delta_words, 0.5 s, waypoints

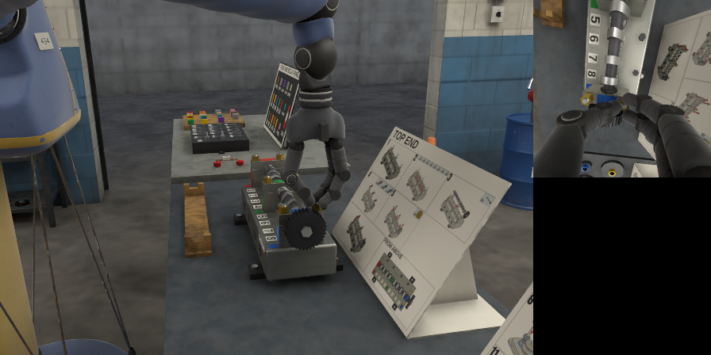R 88 330 871, 1 100 0, 97 -1 26, 1, tips 0 -12 175, 15 10 177, -15 12 177. Base. Camera 513, -1 31 95, 100 2 0

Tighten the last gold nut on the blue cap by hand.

R right 1 away 3 cw 45 close 1t500501500i500499500m500499500 B500500500
